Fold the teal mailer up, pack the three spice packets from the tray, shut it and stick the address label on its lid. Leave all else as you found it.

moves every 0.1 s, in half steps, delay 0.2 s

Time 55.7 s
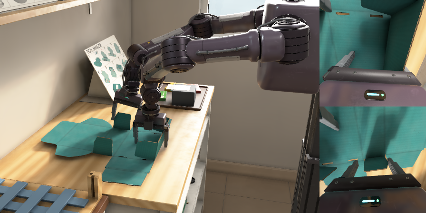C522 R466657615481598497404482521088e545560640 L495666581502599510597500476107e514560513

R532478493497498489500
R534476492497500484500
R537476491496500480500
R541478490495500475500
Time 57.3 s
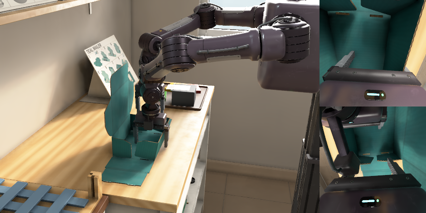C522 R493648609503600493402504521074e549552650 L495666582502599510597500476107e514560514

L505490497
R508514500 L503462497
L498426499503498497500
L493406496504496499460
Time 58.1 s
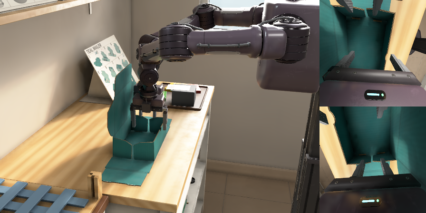C522 R490649610498600496402499522047e549552651 L492644578502599513599500484105e513549503

L486490443497466497460
L484494438496466499460
R508512500501500498500 L484494436496464499460
L487496435497464497460
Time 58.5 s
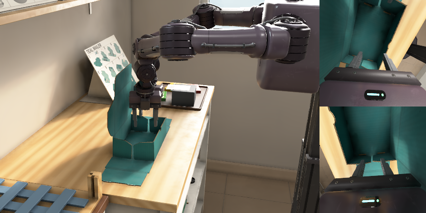C522 R490649610498600496402499521047e549552651 L488640566501599512600498509047e514548492

L486496437497466497467
L484494436496466499500
L484494436496464499500e510494461
L486496437497464497500
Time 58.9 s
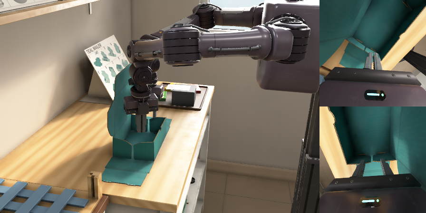C522 R490649610498600496402499521047e549552651 L485639551499600510593497536000e516548481

L484496438497466497500
L484500438496466499500
L484508443496464499500
L484518445496464499500
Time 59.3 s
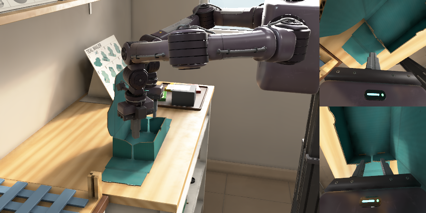C522 R490649610498600496402499521047e549552651 L481639537499600507580497560000e520548472

L481526448496466499500
L482532450496466499500
L481536452496464499500
L479536454498464499500
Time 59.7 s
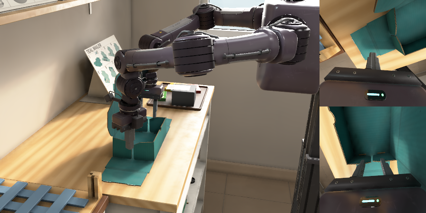C522 R490649610498600496402499521046e549552651 L477644525499600504560498580000e522551468

L480536452498466499500e500514500
L481538452497466497500e501512504
L481536454496464499500
L482534457496466499500
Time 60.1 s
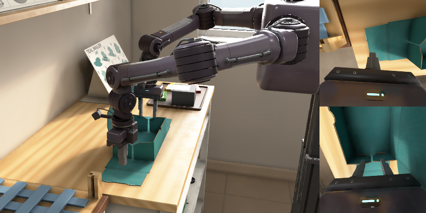C522 R490649610498600496402499522046e549552651 L472653514500600502536498593000e523554467

L489520474498480499500
L498504493
L502498501
hold
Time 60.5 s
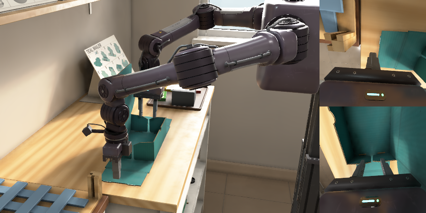C522 R490649610498600497402499522046e549552651 L469658508500600500521500598000e523557467

hold
hold
L501498503
L503498505
L503498505
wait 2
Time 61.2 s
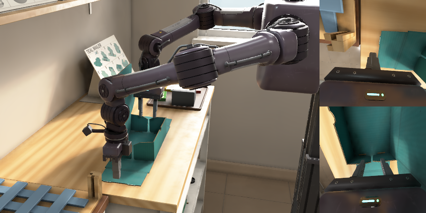C522 R490649610498600496402499522046e549552651 L469658508500600500521500598000e523557467

L503526505
L502550507
L503542509
L505520512
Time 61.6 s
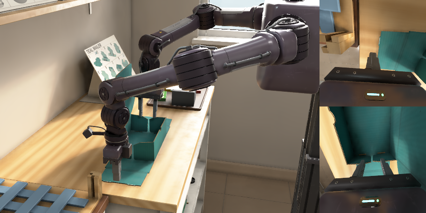C522 R490649610498600496402499522046e549552651 L469664509500600500521500598000e522560469

L505508516
L505500516
L505496512
L505492510
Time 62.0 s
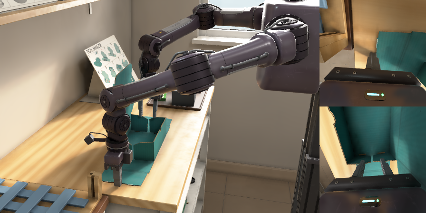C522 R490649610498600497402499522046e549552651 L470667511500600500521500598000e521562471

L503484509
L503478511
L504466514
L506452521e496474501
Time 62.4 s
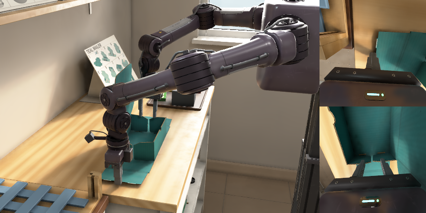C522 R490649610498600497402499522046e549552651 L470664511500600499521501598000e522561471

L509442532e492472506
L511436545
L514442557
L514454555e489476522
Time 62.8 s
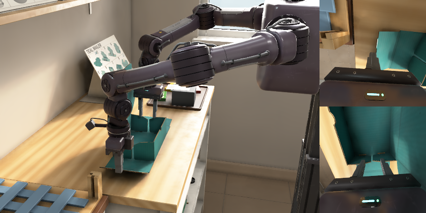C522 R490648610498600497402499521045e549552651 L471653516500600499521501598000e521555470

L503482505e499478504
L490512451e507496483
L487548429e510516482
L488574438
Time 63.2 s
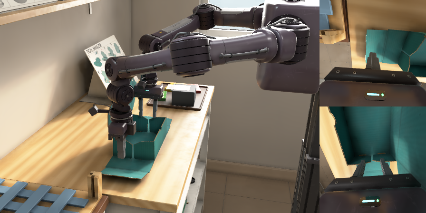C522 R490649610498600496402499521045e549553651 L471649517500600500521500598000e521551470

L494574471
L503562503
L506536521
L507512525502500501500
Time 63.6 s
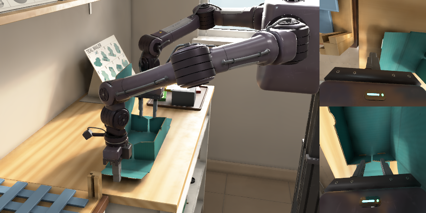C522 R490649610498600497402499522045e549552651 L469665509500600500521500598000e521558471

L506496521515500498500
L506488514529500494500
L507480513534500492500
L506472514536500492510
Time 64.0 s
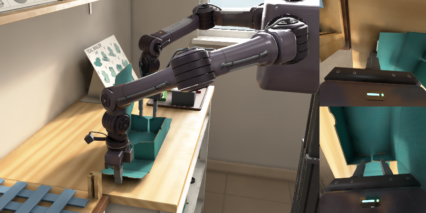C522 R490649610498600496402499522045e549552651 L470665513502599512521488597000e523560468

L506466521536500492500
L506460527534500492530
L507460530534500492500
L508462534536500492540
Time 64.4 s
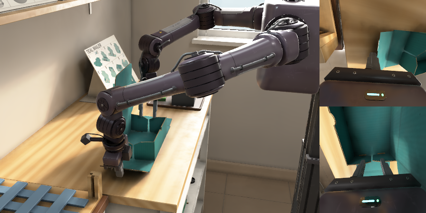C522 R490649610498600497402499522045e549552651 L471658517508592538519461590011e527560462

L509464538533500494500
L511464543532500493534
L512466548530500493500
R506514502501500498503 L514470550527500494521
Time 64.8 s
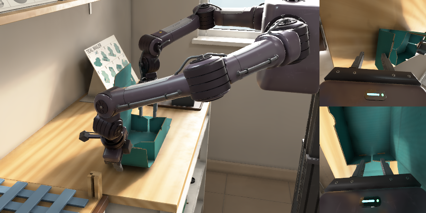C522 R490648610498600496402499522047e549552651 L473650525513579560517438577065e529562459

L514480557522500496500
L516490562518500497482
L516498568509500497500
L518504575501500498464
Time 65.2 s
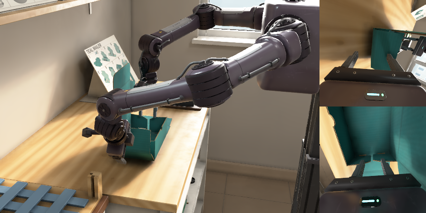C522 R490648609498600497402499522049e549552650 L475645537515566573514425565086e530565459

L520498584493500502500e481504528
L521494580484500503462
L513496552479500506500
L507504519477500505500
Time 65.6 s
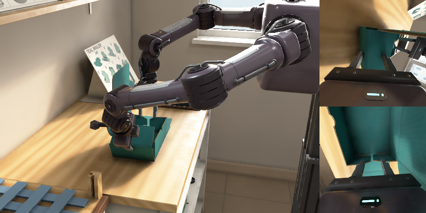C522 R490648609498600497402499521049e549552650 L479645554515570570514428568045e527567464

L501508498477500505500
L500514494475502505500
L501522496469500505500
L502526501464500508500
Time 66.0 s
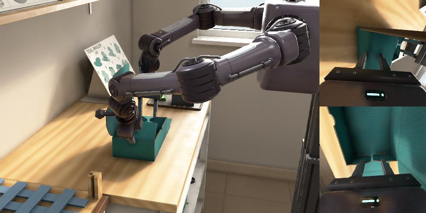C522 R490648610498600497402499521049e549552650 L479646556512581557517442580036e524564468

L502532501463500509500
L502538501462500507500
L502542501462500507500
L500544500462500509500e478498577
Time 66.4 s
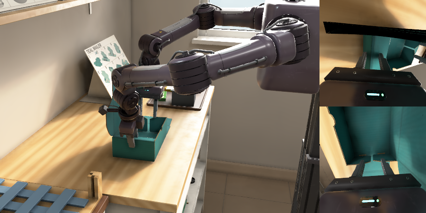C522 R490648610498600497402499521049e549552650 L479652556507593537520463591036e520563475

L501542498462500509500e480498584
L501536498463500509484e487502582
L499520496475500507500
L500508492487500502473
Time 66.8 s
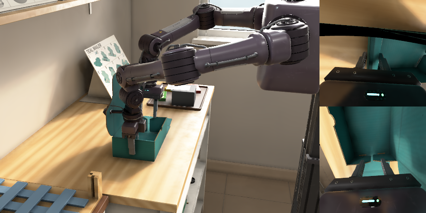C522 R490648610498600497402499521049e549552650 L479661556501600506521494597036e515563494

L500502487
L498500485
L498498487
L500498494
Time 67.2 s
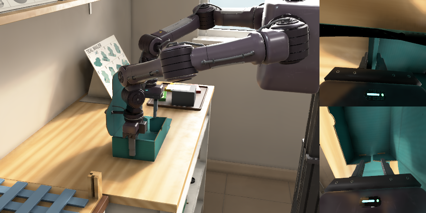C522 R490648610498600497402499521049e549552650 L479662555500600501521499598018e514563497

L500496494
hold
hold
hold
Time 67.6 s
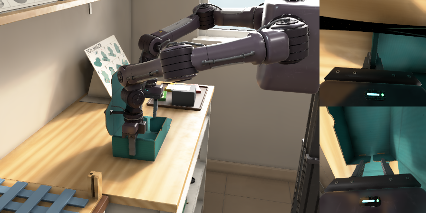C522 R490648610498600497402499521049e549552650 L479661554500600501521499598010e514562496

L501498496498500499497
hold
R508516500
hold
L501498496
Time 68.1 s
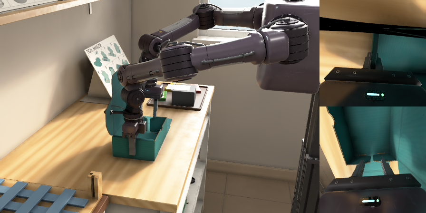C522 R490648610498600497402499521049e549552650 L479661554500600500521500598009e514562496

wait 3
L501504496
L501512496
L501520496
L501530496
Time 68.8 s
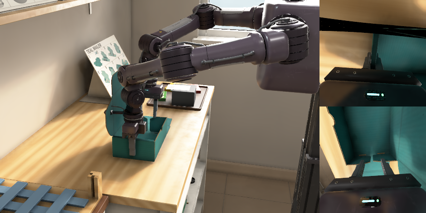C522 R490648610498600497402499521049e549552650 L479662554500600500521500598009e514562496

L501532496500500500500
hold
hold
hold
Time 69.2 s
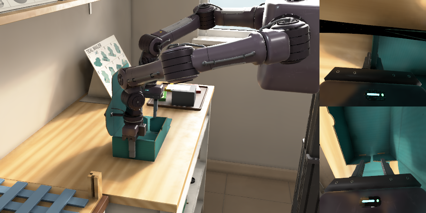C522 R490648610498600497402499522049e549552650 L479664554499600500521500598009e515564497

R518490503499508497460 L501510496500500500495
R527468508501518498460 L501506496
R525460514500526500460e514472528 L503504497
R528470519500532500500e516470524 Le501504503
R523484526501534498463e516486524
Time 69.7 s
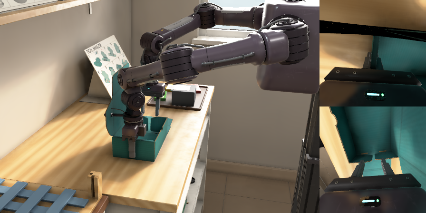C522 R494644611499600497405500530044e552549655 L479664554499600500521500598009e515564496

R518492535501536498500e516496522
R515496540501536498500
R512498542500534500500e518496522
R512500542500534500500e517490520
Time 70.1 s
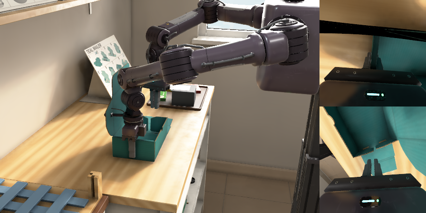C522 R498641617499600497415500552008e555547660 L479664554499600500521500598009e515564496

R512498542501534498500e515492517
R513500540501534498500
R512502542501534498500
R508502540500536500500
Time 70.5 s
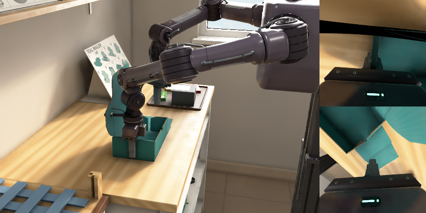C522 R500641628499600498434501575000e561546666 L479664554499600500521500598009e515564496

R507508538502536501500
R506514535503534499500
R502520532501534498500
R501524532500534500500
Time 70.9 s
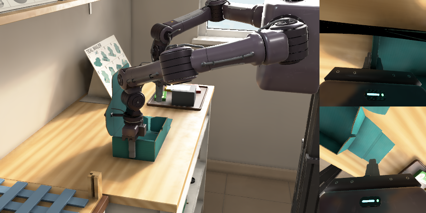C522 R502642637499600499457501590000e565548670 L479664554499600500521500598009e515564496

R501528532500534500500
R499528531500534500500
R499530529503534499500
R499528529503534499500e490516493
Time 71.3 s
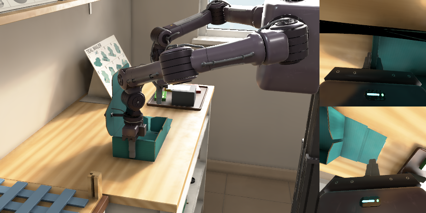C522 R502648644499600499482501598000e566552671 L479664554499600500521500598009e515564496

R497528529500534500500e494514494 Le498500512
R499528529500536500500e495520494
R500528527502534501500e494516492
R501516517502520501500e494512494
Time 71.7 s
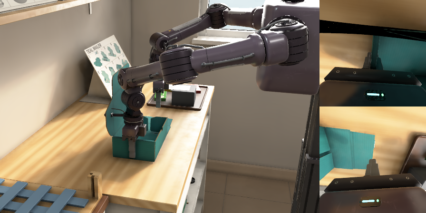C522 R501654650500600500506500600000e566554671 L479664554499600500521500598009e515564496

R501502504
hold
hold
hold
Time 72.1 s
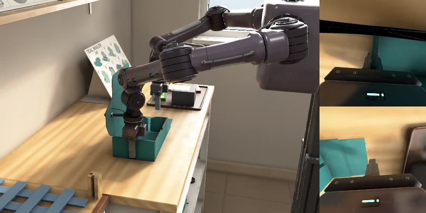C522 R501658655500600500522500598000e566557671 L479664554499600500521500598009e515563496

hold
hold
R501496496
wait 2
R503500499
hold
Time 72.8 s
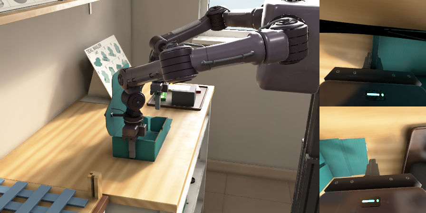C522 R501658654500600500522500598000e566556671 L479664554499600500521500598009e515563496

R504514499
R505540497
R504546493
R503532490
R500514485 L503504499501500498500
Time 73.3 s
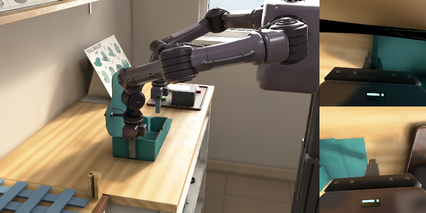C522 R501664654500600500522500598000e566559670 L479664554499600500521500598009e515563496

R497504482
R497498484
R499494491
R500488492
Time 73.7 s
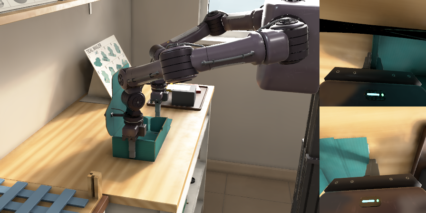C522 R501667652500600501522499598000e564561668 L479664553499600500521500598009e515563496

R500482492
R499472489
R498460487
R495448475
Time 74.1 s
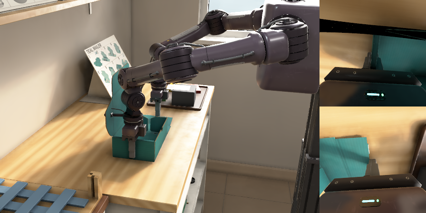C522 R501663652500600501522499598000e564560669 L479664553499600500521500598009e515563496

R492438464e489470494
R489438448
R486446437
R494468465e485474487
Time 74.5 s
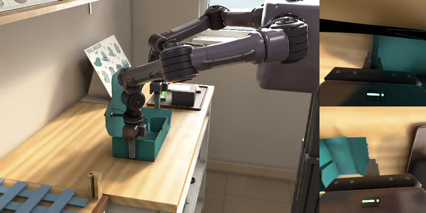C522 R499651646500600501522499598000e564554669 L479664553499600500521501598009e515563496

R507496525e506480506
R516530564
R518562571
R515576547
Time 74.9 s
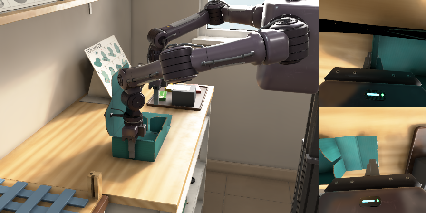C522 R500650648500600501522499598000e564551670 L479664553499600500521500598009e515563496

R507570513
R500548485
R496524474
R495506475491500501500 L503504499
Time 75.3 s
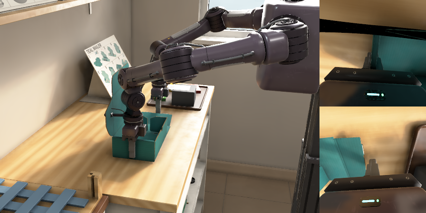C522 R501665653500600500522500598000e564559669 L479664553499600500521500598009e515563496

R499492483477500505500
R500482487468500509500
R500476487464500508500
R497468482464500508510
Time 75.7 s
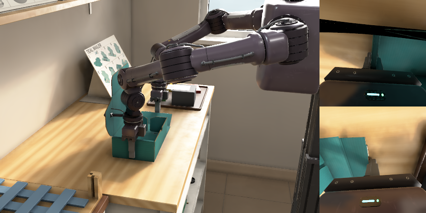C522 R500665650497599486521515597000e568560671 L478664553499600500521500598009e515563496

R495462475466500508500
R496460472466500508530
R495462469464500508500
R494464465464500508540
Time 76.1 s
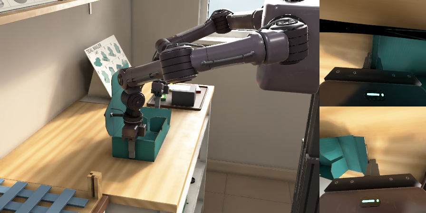C522 R499657645491591460520541589004e574560676 L478664553499600500521500598009e515563496

R492464460468502509533
R491464455470500507540
R490466451471500506526
R490474445475500505524
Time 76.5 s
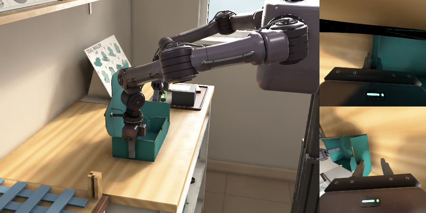C522 R498649637486577438517563575062e578563678 L478664553499600500521500598009e515563496

R489486440480500504500
R487496433486500504482e487516488
R485502428e480512483
R483500421504500499464e473510479
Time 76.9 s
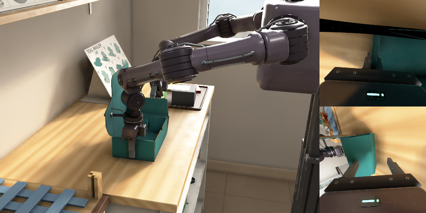C522 R495646624484566427515575564086e577566676 L478664553499600500521500598009e515563496

R483496415511500497500e468506475
R486494431518500497460e465498477
R494500467522500496464e470490482
R501508496525500495500e473486485
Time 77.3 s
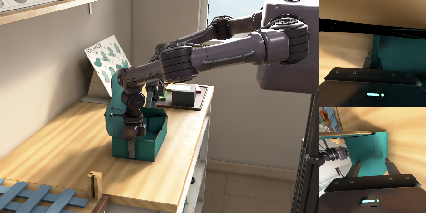C522 R491645607485571431516570569058e571567672 L478664553499600500521500598009e515563496

R504512508525500493500
R505518504528500492500
R504524501534500492500
R503530499537500491500
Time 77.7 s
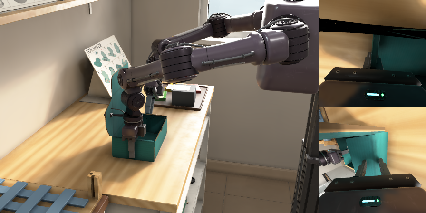C522 R491647607488583446518555581037e567564670 L478664553499600500521500598009e515563496

R503536499537500491500
R502540501538500491500
R502542501538500491500
R504542499538500491500
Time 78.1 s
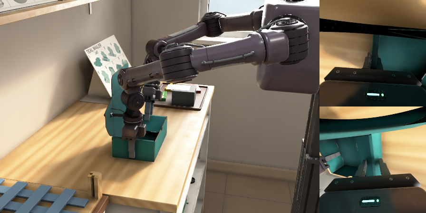C522 R491654607493595471521530593036e557562661 L478664553499600500521500598009e515563496

R504542501538500491500
R503530503532500493484e461500431
R505512506518500495500
R505502510509500499473
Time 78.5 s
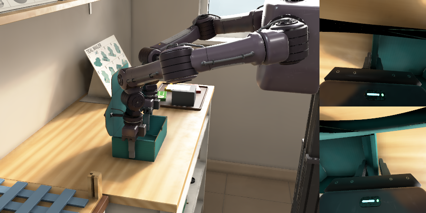C522 R491662607499600496522504597036e548563647 L478664553499600500521500598009e515563496

R504500514
R504496514
R506494514
R505496510
